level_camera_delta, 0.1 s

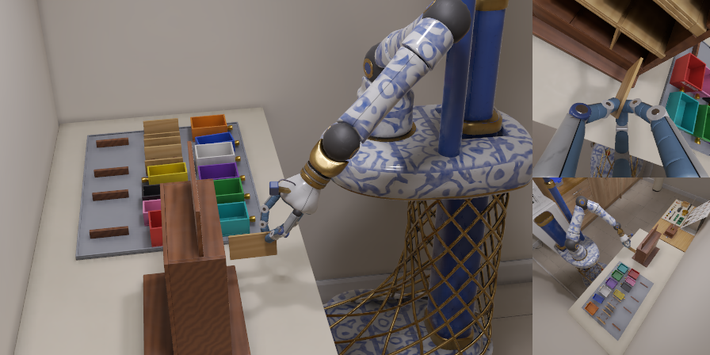R -19 949 1402, -58 81 -7, -13 -1 99, 0, tips 0 -10 146, 5 4 145, -6 5 144. Base. Camera 1871, -1 50 86, 100 3 0

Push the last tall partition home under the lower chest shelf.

R511501439499499500516t499521487i481481482m520487483 B500500500
